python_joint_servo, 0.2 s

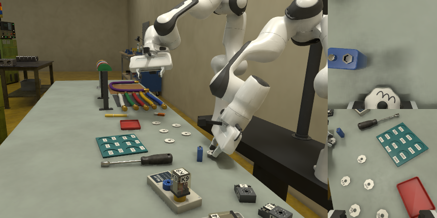R joints 3 -8 5 138 62 43 84, 566 -218 241, 25 64 -72, 87 -47 -11, 80. L joints -68 -44 112 150 124 27 97, 451 181 25, 45 -17 -88, -35 -94 0, 39. Camera 911 907 383, -34 -91 -25, -94 34 2
right.servo_j([0.058, -0.131, 0.087, 2.416, 1.088, 0.751, 1.464])
right.gripper.move(0.080)
left.servo_j([-1.193, -0.766, 1.954, 2.613, 2.165, 0.474, 1.701])
left.gripper.move(0.039)

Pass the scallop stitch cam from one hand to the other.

right.servo_j([0.078, -0.108, 0.077, 2.438, 1.208, 0.800, 1.285])
right.gripper.move(0.056)
left.servo_j([-1.132, -0.642, 1.880, 2.612, 2.050, 0.396, 1.805])
left.gripper.move(0.032)
